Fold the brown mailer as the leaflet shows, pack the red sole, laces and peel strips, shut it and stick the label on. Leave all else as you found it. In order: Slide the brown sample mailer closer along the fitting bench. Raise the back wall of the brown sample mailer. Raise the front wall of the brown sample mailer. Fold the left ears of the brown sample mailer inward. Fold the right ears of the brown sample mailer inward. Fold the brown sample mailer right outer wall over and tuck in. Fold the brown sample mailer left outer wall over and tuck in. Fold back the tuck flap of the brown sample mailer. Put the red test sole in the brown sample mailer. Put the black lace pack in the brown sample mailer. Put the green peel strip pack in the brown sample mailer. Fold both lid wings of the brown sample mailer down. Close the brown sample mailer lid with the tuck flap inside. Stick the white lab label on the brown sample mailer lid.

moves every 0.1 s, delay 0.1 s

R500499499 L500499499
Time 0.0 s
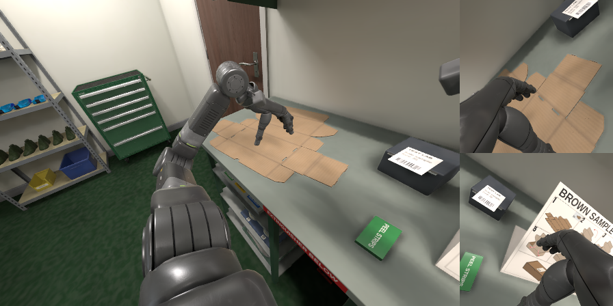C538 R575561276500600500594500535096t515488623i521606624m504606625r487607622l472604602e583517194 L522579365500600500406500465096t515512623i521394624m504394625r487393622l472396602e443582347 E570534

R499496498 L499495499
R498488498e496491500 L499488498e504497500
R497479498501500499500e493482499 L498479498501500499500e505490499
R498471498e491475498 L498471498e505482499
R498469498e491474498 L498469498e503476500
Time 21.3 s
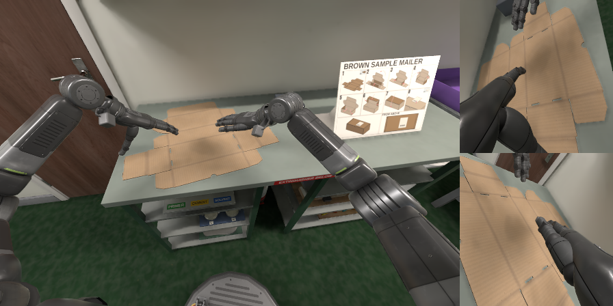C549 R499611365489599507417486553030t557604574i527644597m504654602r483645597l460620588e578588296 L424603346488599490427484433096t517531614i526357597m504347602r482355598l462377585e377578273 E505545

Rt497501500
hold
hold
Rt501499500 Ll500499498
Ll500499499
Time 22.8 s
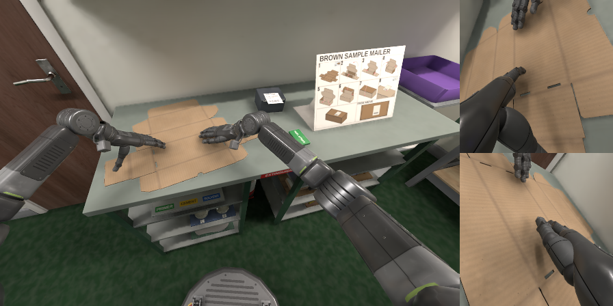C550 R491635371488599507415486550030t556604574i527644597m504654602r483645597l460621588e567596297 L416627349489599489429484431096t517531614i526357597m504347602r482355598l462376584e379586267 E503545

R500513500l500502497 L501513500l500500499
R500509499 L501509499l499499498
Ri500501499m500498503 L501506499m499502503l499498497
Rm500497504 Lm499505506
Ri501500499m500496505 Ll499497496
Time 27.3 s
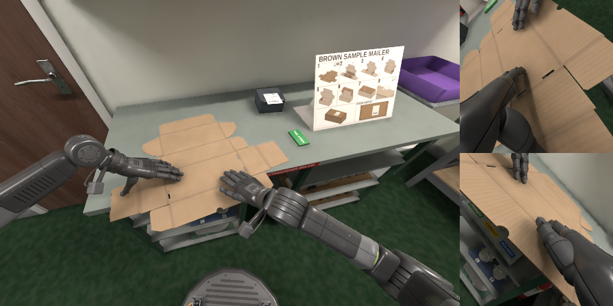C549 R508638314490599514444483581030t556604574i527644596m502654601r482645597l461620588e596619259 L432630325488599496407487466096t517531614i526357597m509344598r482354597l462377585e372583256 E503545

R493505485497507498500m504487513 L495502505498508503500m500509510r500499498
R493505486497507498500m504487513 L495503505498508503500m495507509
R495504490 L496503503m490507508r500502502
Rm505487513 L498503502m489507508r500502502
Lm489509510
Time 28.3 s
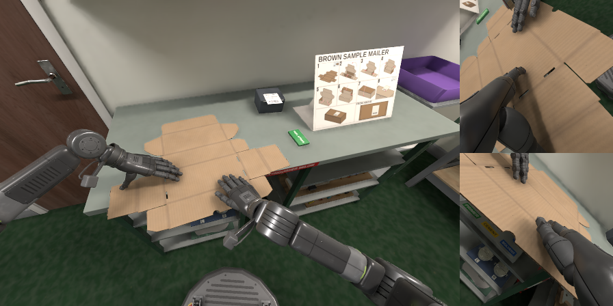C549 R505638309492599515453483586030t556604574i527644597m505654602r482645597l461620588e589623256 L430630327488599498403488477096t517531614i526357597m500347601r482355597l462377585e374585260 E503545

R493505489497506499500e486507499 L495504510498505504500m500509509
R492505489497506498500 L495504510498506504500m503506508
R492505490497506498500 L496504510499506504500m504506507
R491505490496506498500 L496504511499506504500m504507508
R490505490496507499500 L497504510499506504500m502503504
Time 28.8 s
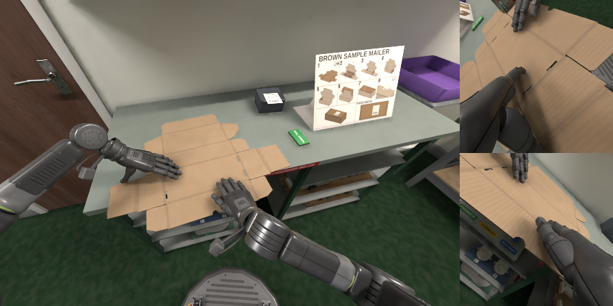C549 R501637305494599516463483591030t556604574i527644597m505653602r482645597l461621588e582627254 L429630332488599500401488488096t517531614i526357597m508346601r482355597l462377585e377587264 E503545

R492505491496505499500 L497504509498505504500m497496495
R495505494m503487513 Lm492496494
L499503502499501504500m488496494
Lm488497494
Li501500501m490497494r500500501
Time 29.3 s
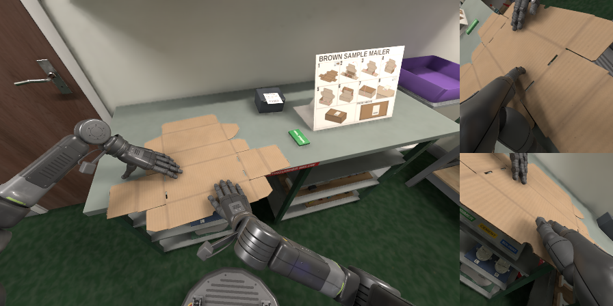C549 R499637303494599516468483593030t556604574i527644597m504654602r482645597l461621588e578629253 L428631334487599500401487493096t517531614i526356596m500340594r482355597l462377585e379588267 E503545

R501504498m504487512 Li501502503m497498496r501502503
R501497498m505487512 Li501503504m506498498r501503504
R502489500 Lm508502504r501504505
R515488510496495498500m504488511 L501501500i500503504m507503505r500505505
R531491522495491497500m502490508 Lm503504505r499503503
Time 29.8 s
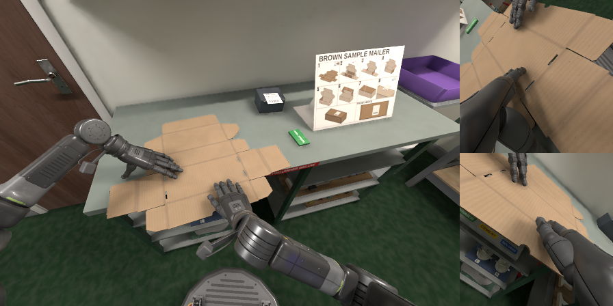C549 R500634304495599514466485593026t556604574i527644597m509645610r482645597l461621588e578628256 L428630334487599500401487493096t517531614i527357598m502341595r483355598l462377585e379587267 E503545

R543494531495488496500m500497503 Li499500500m503503504r498499498
R546495533495488497500m500499500 Li499496495m504500501r497499498
R545495534495488497500m499502499 Li498496495m506498496r497498497
R544494533495488497500m496502498 Li498496495m506497495r500500499
R544493532496487497500m497503498 Li500496494m505501501r502501501
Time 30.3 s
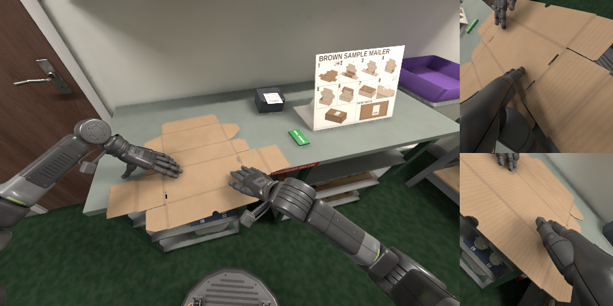C550 R520632319499600506446494584026t556604574i527644597m509645610r482645598l461621588e599615262 L428631334486599499401486492096t517531614i526354594m507340593r481354595l462377585e379588267 E503545

R544493531496488498500m495506494 Li501499499m501509512r503502504
R543494532496488498500m497507493 Li501501501m497510513r504503505
R543494532496488498500l500499500 Li501501501m493510512r505504505
R543494532497487498500m499503497 Li500502502m490511512r504504505
R543494532497487498500 Li500503503m489511512r502496495
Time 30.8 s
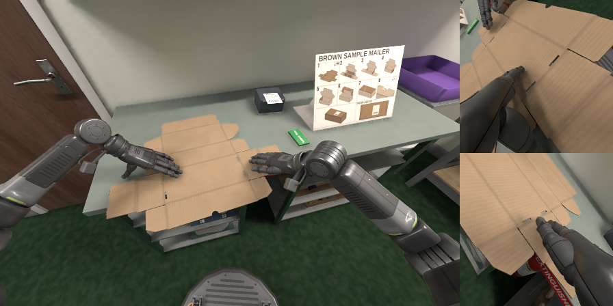C549 R541629334502600500430502571030t556604574i527644597m504653603r482645598l461619590e611602266 L428630334487599500401487493096t517531614i527354594m505344598r485357600l462377585e378587267 E503545

R542494532496487497500l499504495 Lm489511511r499496495
R540495531496488497500 Lm492510510r497496495
R527502521498492498500 Lm496510510r496497496
R513510509 Lm502509510r498500500
R502515501 Lm506508510
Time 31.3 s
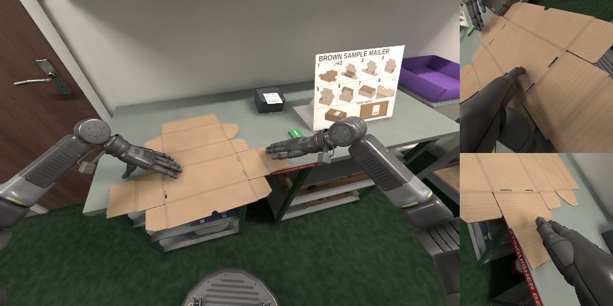C549 R557629346505600496420507559030t556604574i527644597m504653602r482645598l461621588e612596270 L428630334488599500401488494096t517531614i526357597m500345599r482352593l462377585e378588266 E503545

R500515499 Lm509508509
R500510494500501500500 L498503502499501504500m511509510
R502507487499503500500 L499503504499503504500m511510511
R502505482499505499500 L499503506499505503500m510511511
R502503481499505498500i500499500m502496505r500497503 L500504505499506503500m505509510
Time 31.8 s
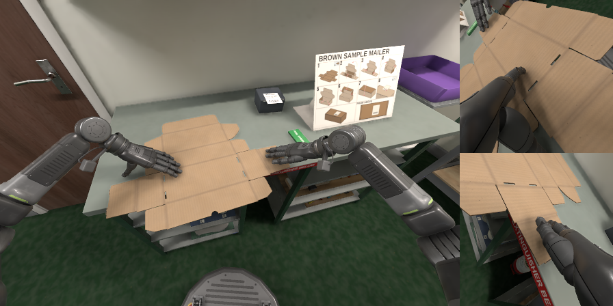C550 R557633343504600497422505562032t556604574i527644596m503657597r482646597l460621588e614598266 L428630336488599501401488495096t517531614i526357597m510345600r482353595l462377585e380588268 E503545

R503502480498505498500m502495506 L500504505499506504500m499504504
R503502480498505499500m502494508r500498502 L500503506499506504500m492502503
R503503481498505499500m502494507r500500499 L500503507499506504500m489501500
R502503481498505499500m502493508 L501502507500506504500m489503503
R502503481498505498500m502492509 L502502508500505504500m488500499
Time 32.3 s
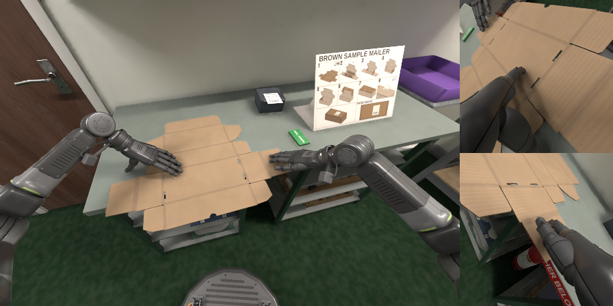C549 R558633335504600497427505568031t556604574i527643596m504657598r482645597l460621588e619597259 L428630339487599501401487505096t517531614i526357597m507343598r482353595l462377585e383589273 E503545

R502503481498505498500 L502502508500504503500m488496494
R502503487m502491510r500500501 Lm489496494
R501503493 L500501503m495496494
Rm502490511 L500500501500500503500i500501501m504498497r500499499
Rm502489511 Li499503504m509503505r500497496
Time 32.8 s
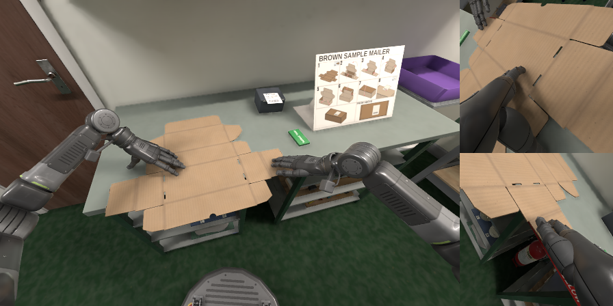C549 R558632330504600497431505572031t556604574i527643596m504656598r482645597l460621588e621597255 L428631341486599502401486510096t517531614i528356595m496339591r482352595l462377585e385589276 E503545

R501503497m502489512l500499500 Li498504505r500496495
R501500497m502489512 Li497504505m508504505r500497495
R501494497 Li496504505m510502503r500501501
R500487504495499496500m501488512l499504495 Li496503504m512500500
R498483518491498491500 Li496502502m511499497
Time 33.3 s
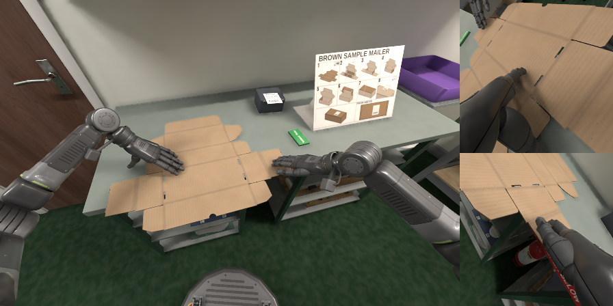C549 R558630330505600495430507571028t556604574i527643596m506650606r482645598l461618591e620596257 L428630341486599502401486509096t517531614i526358598m508342596r482353595l462377585e385589276 E503545

R496480531488496487500 Li497501501m505499498
R496479538486494486500m498494505 Li499500499m496498497
R496479539486494486500m497498501 Li501499498m488497496
R496478538487494485500m498500500 Li503499498m488498498r499496495
R496485530490495487500m499509493 Li504500499m488500499
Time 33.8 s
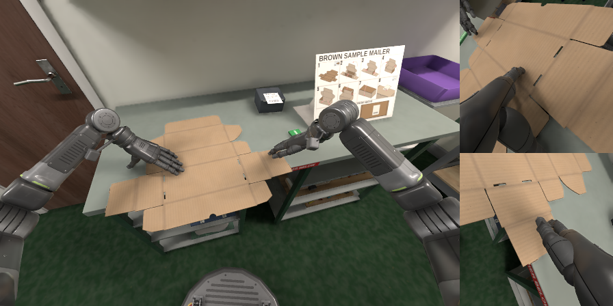C550 R557620346527593476429536560024t556604574i527643596m505642612r482645598l460621588e605589284 L428631341486599502402486510096t517531614i526356595m503339592r483353595l462377585e385589275 E503545

R498499516m500510491 Li504501501m491504504r498496495
R501511501498499498500m500508492 Li503502503m496509511r499496494
R504509491 Li501504505m503510513r500501501
R505503487501501500500m500502498 L501500500500501502500i499504505m510510512r501504506
R504501487500503500500 L500502504500502502500i497504505m511510512r501505507
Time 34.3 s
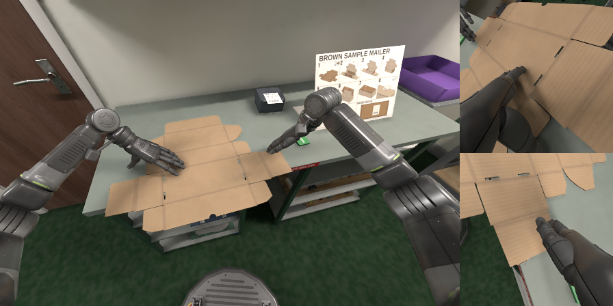C550 R558621347534590472431544557031t556604574i527643596m504655600r482645598l460621588e601587288 L429630342486599502401486510096t517531614i529358598m501343597r482352594l462377585e385589276 E503545

R503500488500504500500 L500502507499504502500i494504505m511509511r501504505
R502500488500504500500m500499501 L499503507499504502500i493502503m511507508r500502502
R502500487500504500500 L500503508500505503500i493500501m510506508r500501501
R502500487499505500500 L500503507500505503500i496498498m505507508
R502499487499505500500m501497503 L500502508500505504500i500496495m499509510
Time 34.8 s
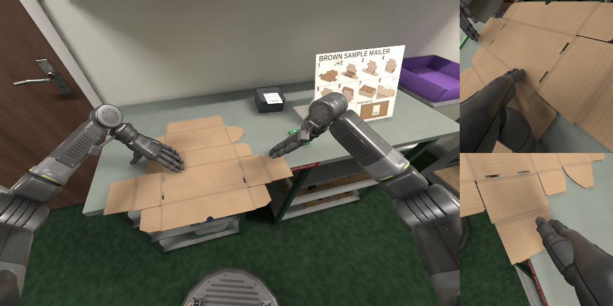C550 R559622341531590470435543562031t556604574i527643596m504656599r482645598l460621588e605589284 L429630346488599502402488517096t517531614i523358599m512344599r482355597l462377585e388589280 E503545

R501499488499505500500m501496504 L501502508500505504500i504496495m491506508
R501499490m501495505 L500502507501504504500i504496495m489500501
R501500494500502499500 L500503504m488496495
Rm501496504 Li501500500m488496494
Rm501496504 Lm488497494
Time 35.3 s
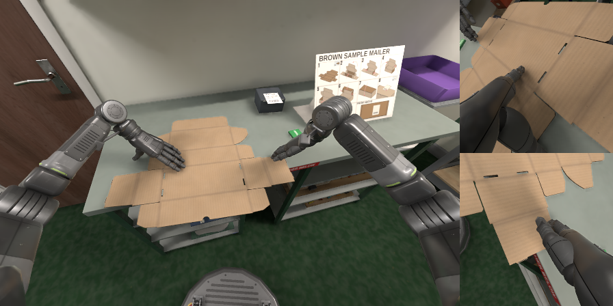C550 R559621338530590469438543565029t556604574i527643596m504653602r482645598l460621588e607590281 L430631348487599503403487522096t517531614i527354594m502340594r482354596l462377585e391589283 E503545

Rm501496505l500499500 Lm493498496r500502502
R501499498 L500499499m502501501r500503503
R501493498 L500493499i500499499m508504507r499504504
R498487497m500498503l499504495 L500486498500499502500i500499498m508506509r499506506
R482490490503500503500m500500501 L500484490500493501500i500500499m505506509r499506506
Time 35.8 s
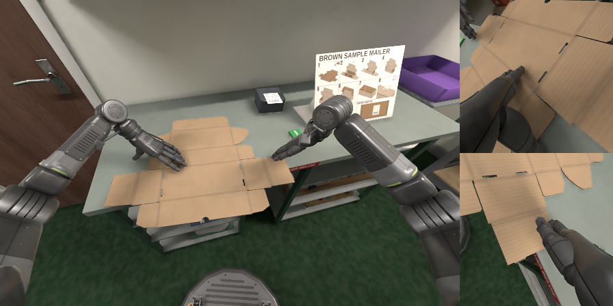C550 R558619338530590469438543565028t556604574i527643596m505650606r482645598l461619590e607589282 L429628348485599504403485520096t517531614i527354594m503344598r482358600l462377585e391588283 E503545

R463498480507500507500m499503497 L502486478500485501500r500500501
R451506472509500509500m499503497e497517490 L502489470500480500500i500498498m501502502r500497497
R447508470510500510500 L502489468500479500500m501500499r500496496
R447509470510500510500m500501498 L502490469500480500500i500498497m501499499
R448509471510500510500m500502498 L503491470499480500500i500501502m501500500
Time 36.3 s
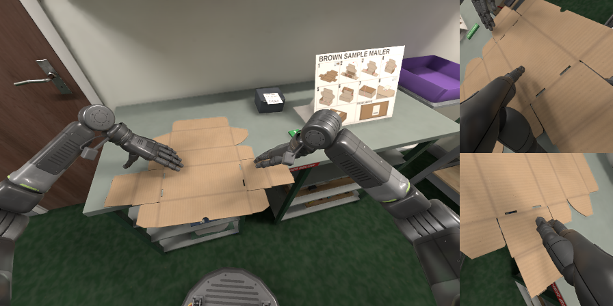C549 R537622327518597482433525570030t556604574i527643596m504653603r482645598l460621588e605597278 L430623336484599499402484492096t517531614i527354593m504346601r482356598l462377585e381587271 E503545

R448509471510500510500m500502497 L504491469500479500500i500503503m500501501
R448509471510499510500m500502498 L503490469500479500500i500503503
R449509468509499509500m500502498 L502489471498480499500
R452508464508500508500l500502497 L501488475495481497500
R462505456506500506500m500502498 L500488481492482495500
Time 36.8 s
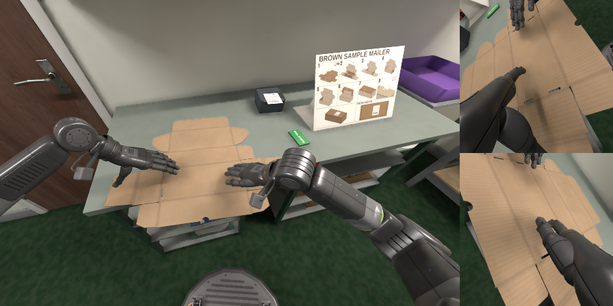C549 R511626313503600498430504572030t556604574i527643596m504654602r482645598l460621588e595609274 L431619322487599492410485460096t517531614i527357597m504347602r482355598l462377585e371579257 E503545

R472503448 L498488487489483494500
R480501444 L496488493487486493500
R482501444 L495488497486487492500
R488500462m500499501 L495488500486489491500
L494488502485489491500
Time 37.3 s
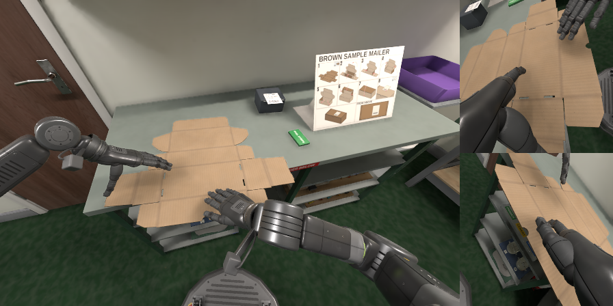C549 R500627288500600501430499572030t556604574i527643596m504655601r482645598l461620588e586618269 L430613318506595468420485441096t517531614i527357597m504347602r482355598l462377585e369575254 E503545

Rm500499501 L495489503485490490500
Rm500499501 L495490503485490490500
L494490502485490491500e500498502
L494489501485489491500
L494489501485489491500
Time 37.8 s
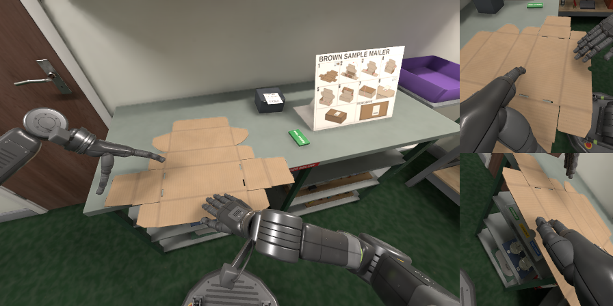C549 R500628288500600500430500572030t556604574i527643596m504653602r482645598l461620588e586619269 L428608318525583450428482433096t517531614i527357597m504347602r482355598l462377585e370575256 E503545

L494490501485490490500
L494490501485490490500
L494490501485490491500
L494490501485490491500
L494490500485490491500
